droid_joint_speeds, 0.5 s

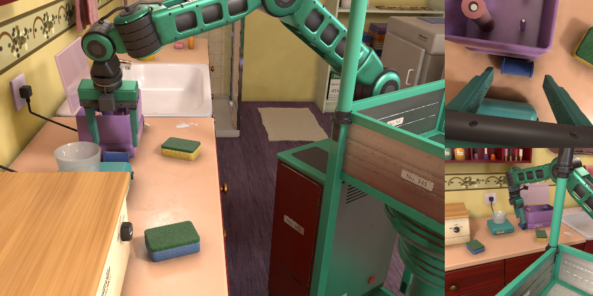R joints -86 48 -7 64 31 70 -97, 467 642 76, 24 -11 -96, -51 -86 -3, 86. Camera -490 962 530, 75 -50 -43, -55 -83 2

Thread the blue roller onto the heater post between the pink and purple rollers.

[0.09, 0.06, 0.10, 0.10, -0.05, -0.19, 0.08, 0.33]
